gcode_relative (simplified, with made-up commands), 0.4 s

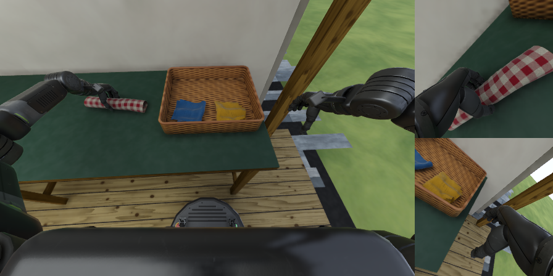R 403 -312 960, -1 0 -100, 100 1 -1, 87, tips 15 -4 125, 21 98 126, 4 98 126, -12 98 122, -28 98 106. L 622 478 823, 0 0 -100, -99 14 0, 48, tips 17 -11 124, 21 -74 125, 4 -74 125, -13 -73 122, -28 -70 110. Base. Head 0 54. Camera 98 0 1332, 52 0 -85, 0 -100 0

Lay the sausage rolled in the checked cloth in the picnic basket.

T1 G91 G1 X0.3 Y0.2 Z-0.1 A0.0 B0.0 C0.0 S86.5
T2 G91 G1 X0.8 Y0.4 Z24.2 A0.0 B0.0 C0.0 S33.1
